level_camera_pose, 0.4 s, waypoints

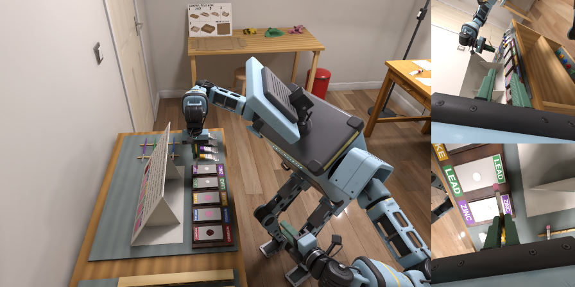R -96 845 972, 0 100 -7, -100 -1 -7, 8. L 209 780 538, -42 21 88, 22 97 -12, 28. Base. Camera 972, -1 63 78, 100 1 0
R476711493500600493400499493008 L552695384458521588522597488028 B500500500

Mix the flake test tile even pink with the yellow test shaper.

R468710518502594466400499493007 L552695385458521588522597488028
